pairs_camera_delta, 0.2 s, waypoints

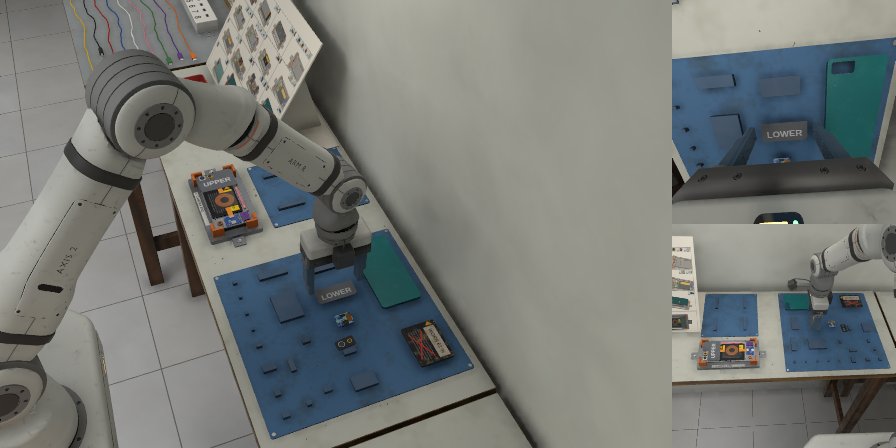R -3 98 1215, -3 71 71, 93 -25 28, 81. Camera 965, 2 -70 -71

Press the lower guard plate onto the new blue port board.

position x=-1 y=-1 z=+0 rotation rx=-0.2 ry=+0.3 rz=+0.3
